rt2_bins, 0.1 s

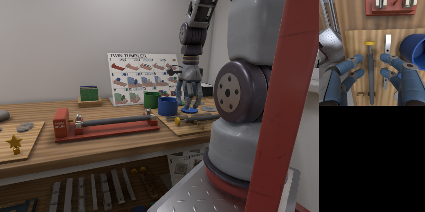R 563 -202 93, 0 1 -100, 87 -49 0, 35, tips 18 -26 147, 18 26 146, -18 26 146, -18 -25 147. Base. Camera 205 420 290, 60 -75 -28, -78 -63 3

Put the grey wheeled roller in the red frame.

0 120 116 122 128 128 128 182 128 128 128 128 128 128 128 128 128 128 128 128 128 128 128
